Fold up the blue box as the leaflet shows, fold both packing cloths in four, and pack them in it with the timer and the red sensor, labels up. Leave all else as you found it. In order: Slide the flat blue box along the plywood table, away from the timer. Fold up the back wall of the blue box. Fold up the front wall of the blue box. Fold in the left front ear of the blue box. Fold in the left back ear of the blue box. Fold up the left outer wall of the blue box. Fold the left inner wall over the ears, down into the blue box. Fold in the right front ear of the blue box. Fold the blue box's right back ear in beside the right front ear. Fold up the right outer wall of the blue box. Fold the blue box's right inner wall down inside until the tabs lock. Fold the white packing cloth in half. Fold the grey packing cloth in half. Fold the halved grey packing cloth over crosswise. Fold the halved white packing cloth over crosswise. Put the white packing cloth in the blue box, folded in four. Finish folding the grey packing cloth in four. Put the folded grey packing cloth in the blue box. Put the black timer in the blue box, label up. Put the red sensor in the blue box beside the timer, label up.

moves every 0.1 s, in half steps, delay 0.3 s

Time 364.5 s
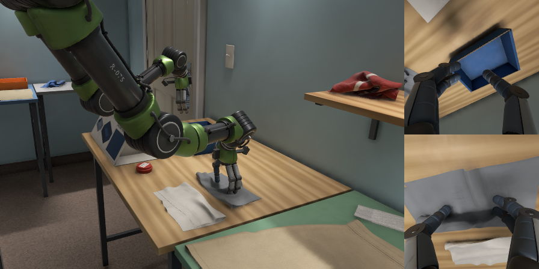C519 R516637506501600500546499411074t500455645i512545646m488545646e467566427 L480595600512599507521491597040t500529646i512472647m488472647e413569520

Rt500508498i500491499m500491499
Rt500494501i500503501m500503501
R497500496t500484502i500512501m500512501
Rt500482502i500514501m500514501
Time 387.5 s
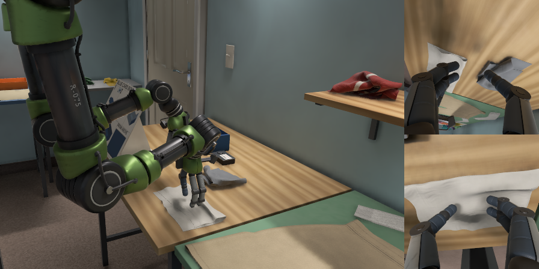C519 R488634479501600498546498411054t500464645i512535647m488535646e440582398 L480619519516594471570510570046t500532646i512469647m488469647e383583487

L484554432494508490500
L493564451496508491500
L498568467
L502550483497502496500
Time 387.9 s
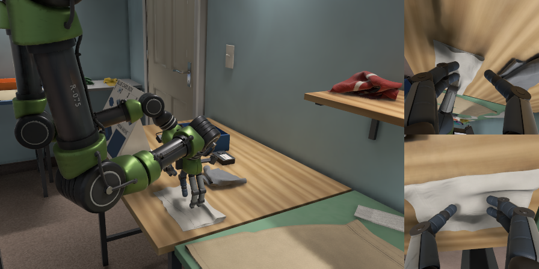C519 R488635479501600498546498411054t500464645i512535647m488535646e440582398 L478628506519592466575508566046t500532646i512469647m488469647e374583482

L499526493
L499508497
hold
hold
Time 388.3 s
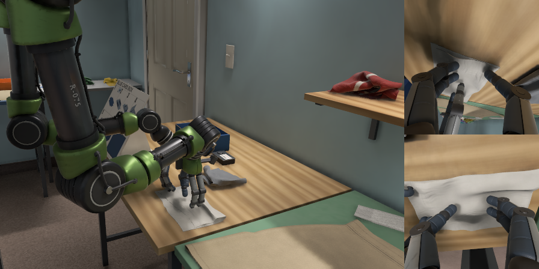C519 R488635479501600498546498411054t500464645i512535647m488535646e440582398 L478636502521591464576507564045t500532645i512469647m488469647e371583482

hold
Li500499500
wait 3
R496500498502500501500t500498500i500503500m500503500 Lt500501500i500500501
R496504495504500502500
R496508495t500498500i500502500 Lt500502501
R497510496
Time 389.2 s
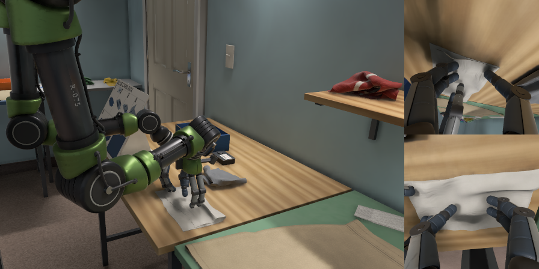C519 R488635479501600498546498411055t500464645i512535647m488535646e440582398 L478636502522591464576507564045t500532645i512469646m488469647e371583482

R498510499 Li500499501
R498510499
R498510499
R498508499 Lt500502500
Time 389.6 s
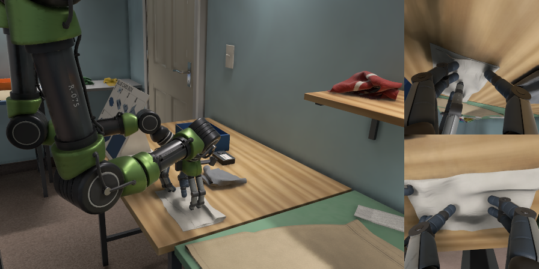C519 R487636478500600500546499411059t500462645i512537647m488538646e440582397 L478636502522591464576507564046t500532646i512469647m488469647e371583482

hold
Rt500502500i500498500m500497500 Li500499500
R498506499t500506499i500495500m500495500
Rt500514498i500489499m500489499
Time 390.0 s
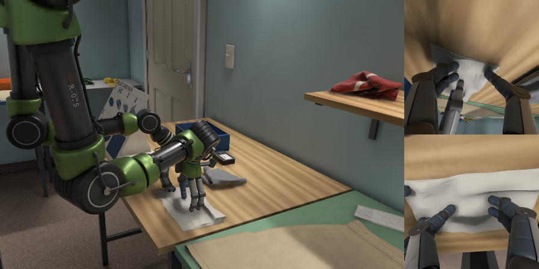C519 R487637478500600499546499411059t500462645i512537646m488538646e440582397 L478636502521591464576507564046t500532645i512469647m488469647e371583482

R496506503t500522495i500483497m500483497 Li500498500
R495506504t500524493i500480496m500480496
R494504506t500517495i500484497m500484497
R495502504t500508498i500491499m500491499 Li500499501
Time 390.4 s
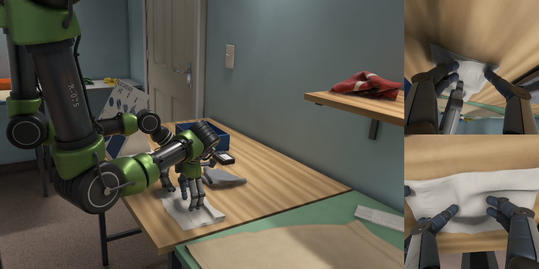C519 R487637479500600499546499411030t500479642i512525645m488526644e440582397 L478636502522591464576507564046t500532645i512469646m488469647e371583482

R495500504t500499502i500499501m500499501
R497500505t500491505i500506503m500506503
R497500505t500486505i500510503m500509503
R497502505t500489504i500507503m500506503
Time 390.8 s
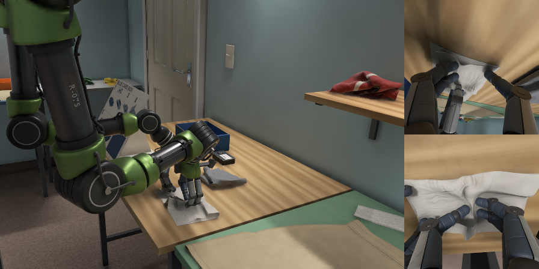C519 R487638480500600499546499411010t500488640i512515643m488516643e440582398 L478636502522591464576507564046t500532645i512469647m488469647e371583482

R495504504t500491503i500506502m500505502 Lt500502501
R495504504t500498503i500500502m500500502
R494506506t500504499i500496499m500496499
R494506506t500513496i500488497m500489497
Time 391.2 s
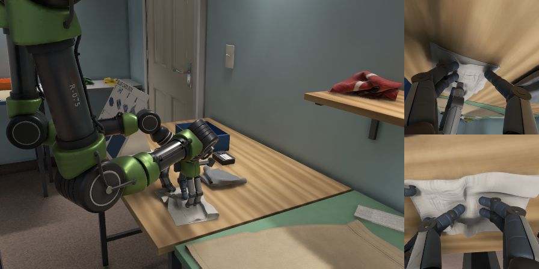C519 R486637481500600500546500411027t500478644i512522646m488522646e440582398 L478636502522591464576507564046t500532646i512469647m488469647e371583482

R494506506t500521490i500481493m500482493
R495504504t500518492m500484495
R495502504t500513494i500488496m500488496
R495500504t500509497m500491498
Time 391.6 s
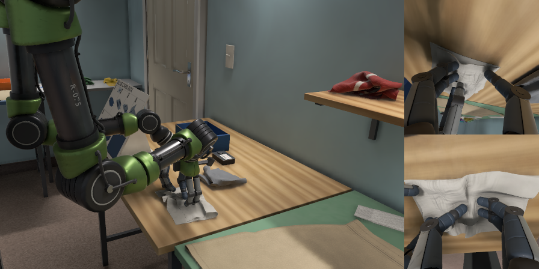C519 R486638482500600499546499411004t500491641i512512643m488512643e440582399 L478636502522591464576507564046t500532646i512469647m488469647e371583482

R494500506t500510496i500490497 Li500499500
R494500506t500511496i500489497m500490497
R494500506t500511495i500489496m500489496 Lt500503500
R494500506t500512495i500488496
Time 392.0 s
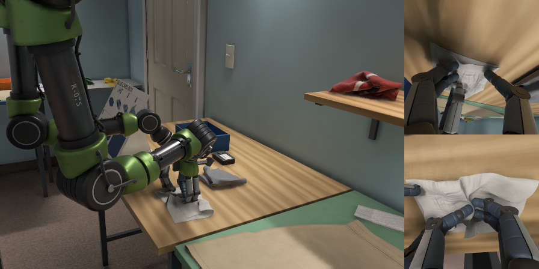C519 R485638483500600499546499411000t500494640i512508643m488509643e440582399 L478636502522591464576507564046t500532646i512469647m488469647e371583482

Rt500513494i500488495m500488496
R495500504
Ri500487494m500487495
Rt500514493
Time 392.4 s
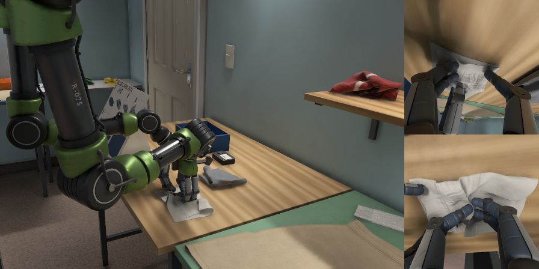C519 R484637484500600499546499411000t500494641i512508644m488508644e440582400 L478636502522591464576507564046t500532645i512469646m488469647e371583482

hold
hold
Ri500486494m500487494
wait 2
R499500502512500507500t500512494i500488495m500488495
R499498502525500513500t500511495i500489496m500489496
R500496500536500517500t500507497i500493497m500493497
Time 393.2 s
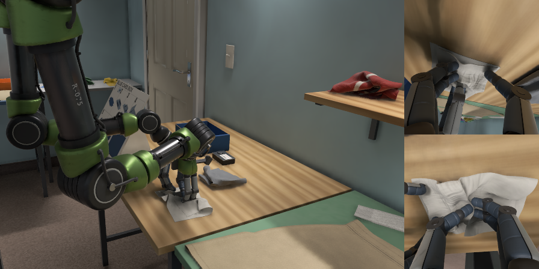C519 R484637484500600499546499411000t500494641i512508645m488508644e441582400 L478636502522591464576507564046t500532645i512469646m488469647e371583482

R501496498538500518500t500497501i500501500m500502500
R501496498538502518500t500490504i500507502m500507502
R500496500538504518500t500488504i500508501m500509502
R500494500534506516500t500489503i500509501m500511502 Li500499501
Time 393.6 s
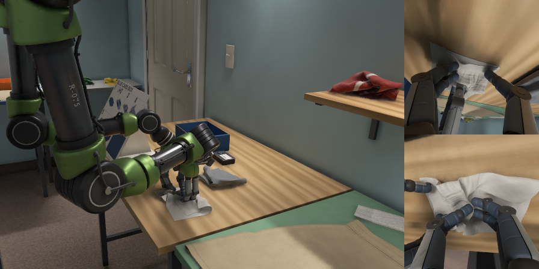C519 R484637485492598516545518413000t500494642i512509645m488509645e439582397 L478636502522591464576507564046t500532645i512469646m488469647e371583482

R500492500531506514500t500494501i500507501
R499494502522506510500t500495500i500509501m500511501
R496496503512506507500t500496500i500505501m500510501
R497496505505506503500t500495500i500506500m500511501 Lt500502501
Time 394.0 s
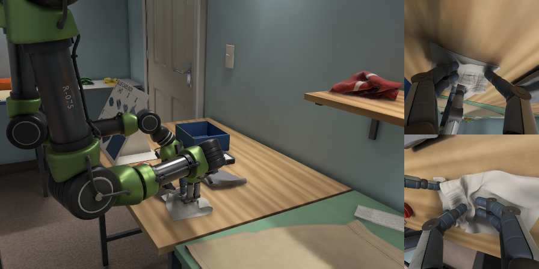C519 R484636486483592535540539417019t500481646i512517646m488517646e438583393 L478636502522591464576507564046t500532645i512469647m488469647e371583482

R497498505498506499500t500496500i500506500m500510501
R496498507495506497500t500495500i500508500m500512501
R496498507491506495500i500507500m500511501
R495500509489506494500t500495500i500509500m500513501
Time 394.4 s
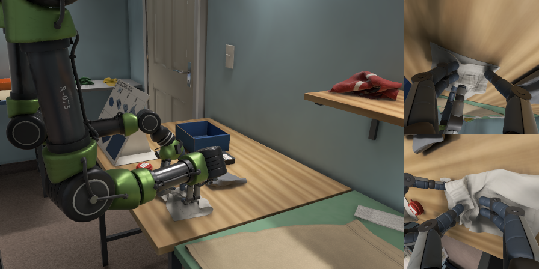C519 R484635487482589541536545418031t500476646i512523647m488524646e437583392 L478636502521591464576507564046t500532646i512469647m488469647e371583482

R496500507489506494500t500496500i500508500m500512500
R496502507488506496500t500496500i500507500m500512500
R497502505490506497500t500498500 Lt500502500
R498504504492504498500
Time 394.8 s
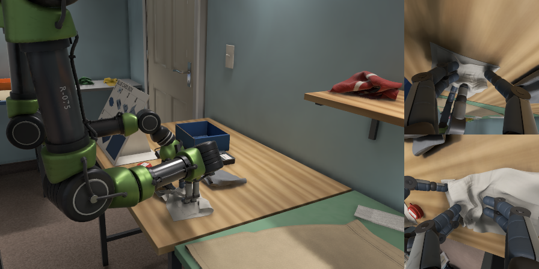C519 R483634488486592537534539415043t500471646i512531646m488531646e436583392 L478636502522591464576507564046t500532646i512469647m488469647e371583482

Rt500502499m500506501
Rt500506499i500497500m500498501 Li500498500
Rt500510497i500493499m500493500
R498502499t500511497i500491499m500491499
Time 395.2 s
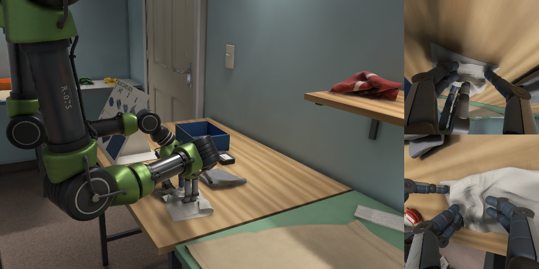C519 R483634489488594532533535412047t500470645i512533646m488535645e437583393 L478636502521591464576507564046t500532646i512469647m488469647e371583482

Rt500507499m500493500
R499498502501500498500t500502500m500497500 Li500499500
R500498500t500500502i500498501m500499501
Rt500499502i500500501
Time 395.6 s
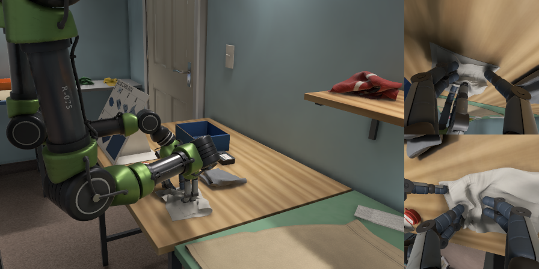C519 R483635489488594532533534412028t500481643i512526645m488527645e436583393 L478636502522591464576507564046t500532645i512468646m488469647e371583482

Rt500499501
Ri500499500
R500498496509498505500t500498500i500501500
R500498491519496508500t500494501i500503501m500502501 Li500499501
R503498486519496508500t500491501i500504501m500503501 Lt500503501
R506498481513496505500i500504500m500503500
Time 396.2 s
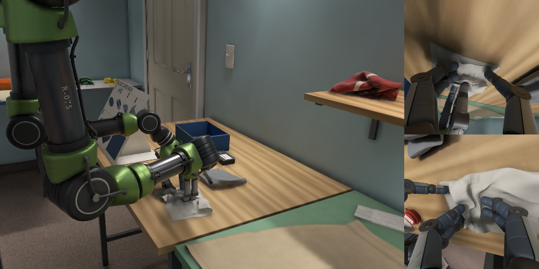C519 R483635489488594533533535412029t500479645i512524646m488526646e436583393 L478636502522591464576507564046t500532645i512469646m488469647e371583482

R507500479506494501500t500495500
R509500480502494501500m500503500
R509500480500494500500
R509500480
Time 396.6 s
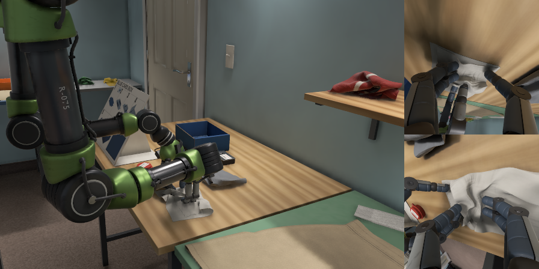C519 R484634487484590541533544417039t500471646i512528646m488527646e436583391 L478636502522591464576507564046t500532646i512469647m488469647e371583482

R509500480500496500500m500503501
R509500480500494500500i500501501
R509500480
R509502480498494499500m500503501
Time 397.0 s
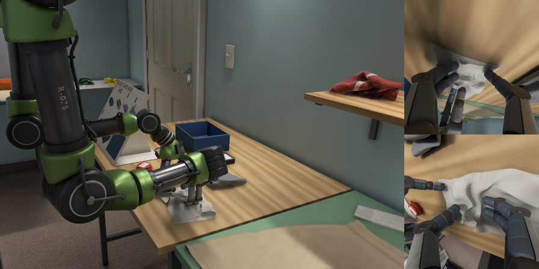C519 R486634483482590541536544418041t500470645i512528646m488528646e436583391 L478636502522591464576507564046t500532646i512469647m488469647e371583482

R509502480m500504501 Lt500502500
R509500480500494500500i500502500
R509500480500494500500
R509500480500494500500
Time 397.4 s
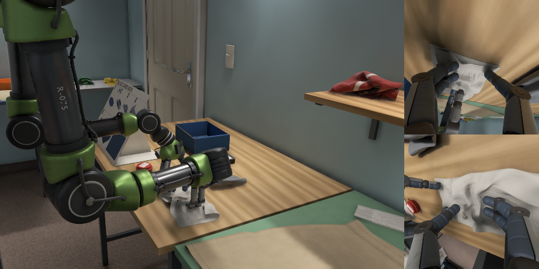C519 R487634480481590540539544419041t500470645i512528647m488528646e436583391 L478636502522591464576507564046t500532646i512469647m488469647e371583482

R506502485i500502500
hold
Li500499500
Rm500505500
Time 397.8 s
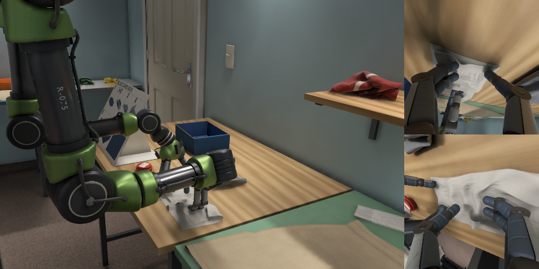C519 R489634477480590539541544420042t500470645i512529647m488528647e437583391 L478636502521591464576507564046t500532645i512469647m488469647e371583482

hold
Ri500503501m500506501
hold
R497500501t500499500i500504501m500507501
R495500504502502501500i500505501
R494500511504502502500t500498500i500506500m500508501
R491500516i500506500
R490500519502502501500t500498500i500506500m500508501
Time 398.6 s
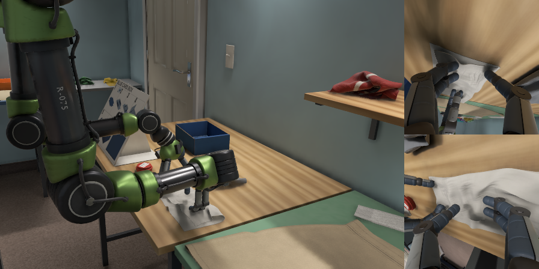C519 R489634477480590539541544420044t500469645i512529647m488530646e437583391 L478636502522591464576507564046t500532645i512469646m488469647e371583482

R487502520
R487502520502504501500t500497500i500505500m500507501
R488502518t500498500
R488502518t500498500 Li500499501
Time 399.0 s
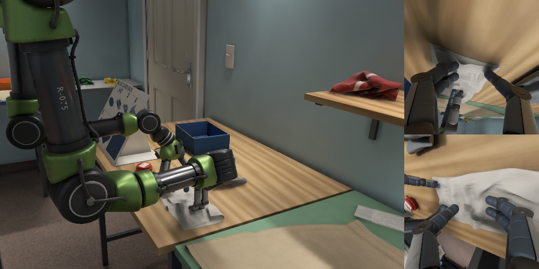C519 R488633479480589540540545420050t500467645i512535646m488535646e437583392 L478636502522591464576507564046t500532645i512469646m488469647e371583482

R488504518502502501500i500502501m500504501
R490504519i500501501m500503501
R490504519502504501500i500500501
R490504519i500500501m500502501
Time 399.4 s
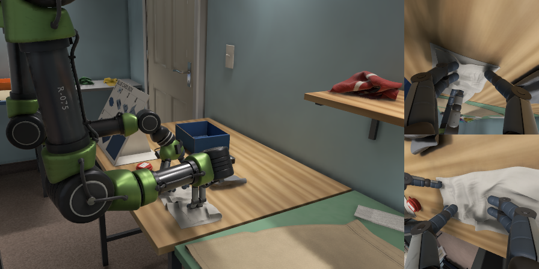C519 R486633482480589541539545420055t500465645i512537646m488537646e437583392 L478636502522591464576507564046t500532645i512469646m488469647e371583482

R489504517502504501500i500499500m500501501 Lt500502501
R489504517
R489504517m500501501
R490504518502502501500i500499500m500501501
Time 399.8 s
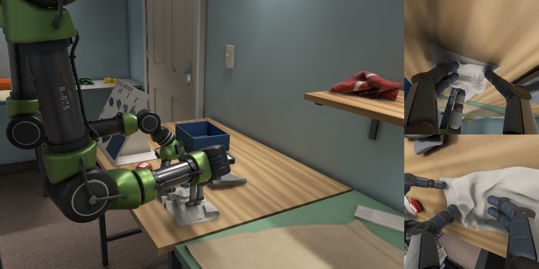C519 R485633485481589541538545419055t500465645i512536647m488537647e437583392 L478636502521591464576507564046t500532645i512469647m488469647e371583482

R490504518500504500500
R492502514
R493502510m500502500
hold
